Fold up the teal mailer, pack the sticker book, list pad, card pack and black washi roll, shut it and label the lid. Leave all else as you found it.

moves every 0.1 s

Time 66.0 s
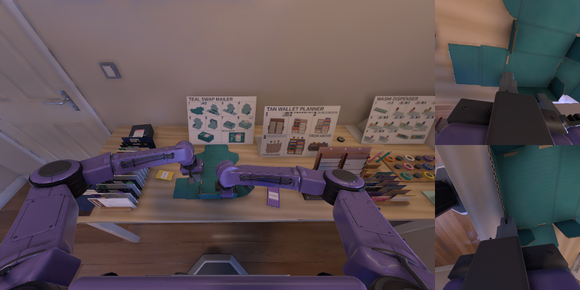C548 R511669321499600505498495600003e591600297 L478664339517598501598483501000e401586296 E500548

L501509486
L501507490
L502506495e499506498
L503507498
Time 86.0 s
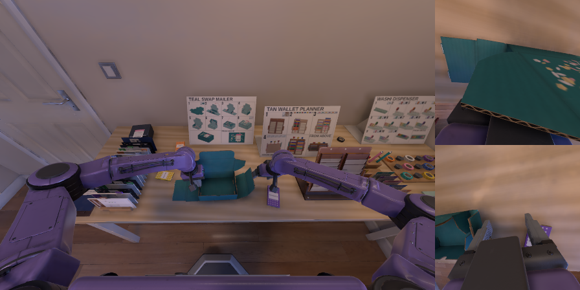C548 R555665343484595526599515504075e623591274 L480666334518598502598482503000e399587295 E500548

R472496500500500500500
R469490500e489504514 L498513499
R466484500 L498513499
R463479500
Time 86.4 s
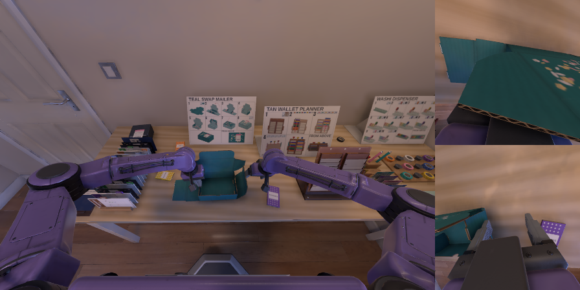C548 R545662343484595526599515505075e619592278 L480666334518598502598482503000e399587295 E500548

R464477500
R466478500
R468481500
R470489500502500500500e485503514
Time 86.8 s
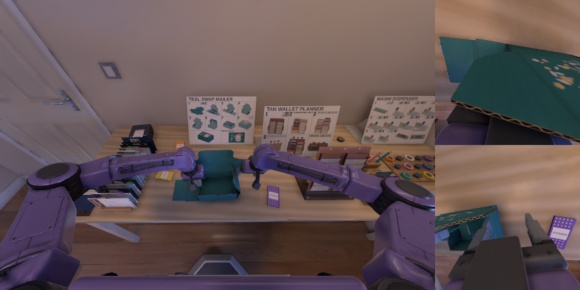C548 R535655343485595526599515505074e614590284 L480666334518598502598482503000e399587295 E500548

R471498500504501501500e486505512
R472507500509501501500e488511508
R474512500514502501500e489514505
R478517500517502501500
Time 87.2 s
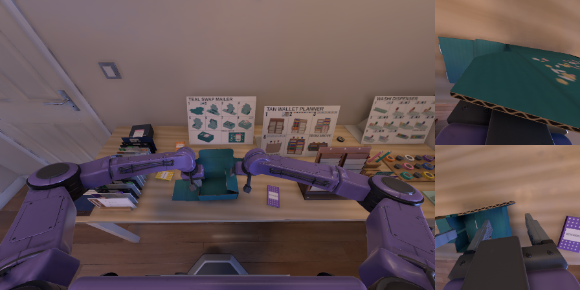C548 R527657342485592535599515504074e610592287 L480666334518598503598482503000e399587295 E500548

R481520500519502501500
R482520500519502499500
R483518499519502496485
R485519499518502493500
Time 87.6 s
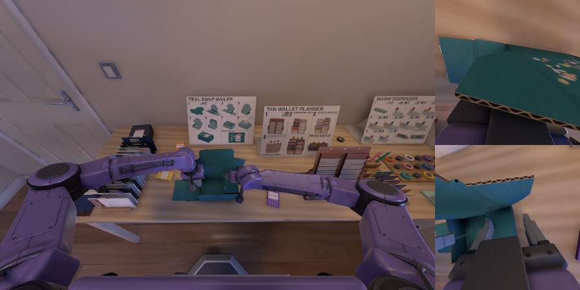C548 R522662342487584553599512505059e608598288 L480666335518598503598482503000e399587295 E500548

R489520500516501491484
R494522500512500491500
R499522501508500492492
R504521501
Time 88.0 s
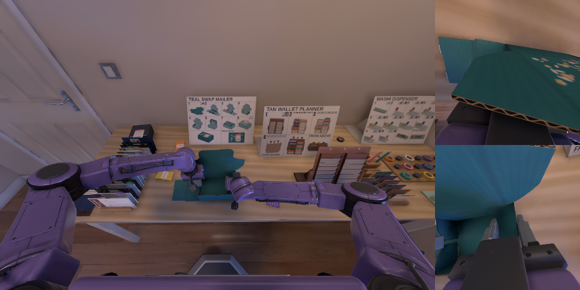C548 R520666342494576564600503505044e603603289 L480666335518598503598482503000e399587295 E500548

R506519501501500497490
R509520501499500498490
R511521501498501498490e503507494
R512523501498501497490
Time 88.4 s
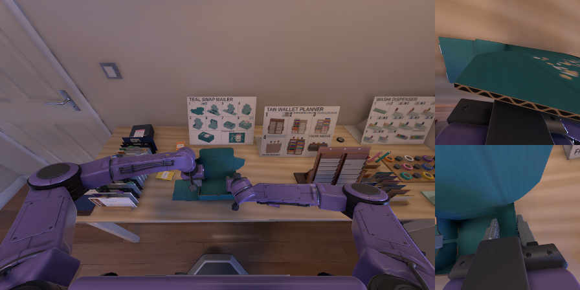C548 R521666343492574567600505507041e605603289 L480666335519598503598481503000e400587296 E500548

R513525501497502496490
R513525501
R513526501
R513528501
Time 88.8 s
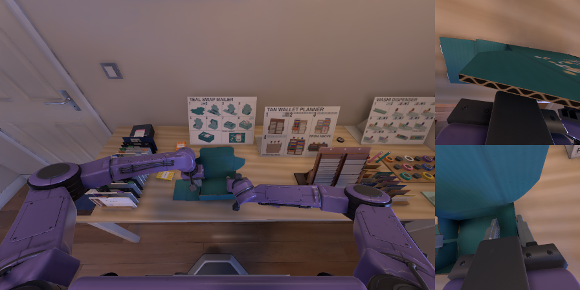C548 R522667343490573567600506507039e606604288 L480666335519598503598481503000e401587296 E500548

R514530501
R514534501 L501513499
R502503504499500500490 L502502504499500500500
hold
